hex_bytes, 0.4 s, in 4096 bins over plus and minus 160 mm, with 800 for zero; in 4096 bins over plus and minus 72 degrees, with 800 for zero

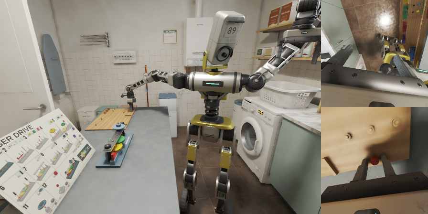R -287 483 1389, 0 100 0, 3 0 100, 36. L 562 42 674, 0 100 0, -92 0 40, 110. Base. Camera 507, -1 32 95, 100 3 0

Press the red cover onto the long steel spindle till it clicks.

800800800800800800FF0800800800800800800000800800800
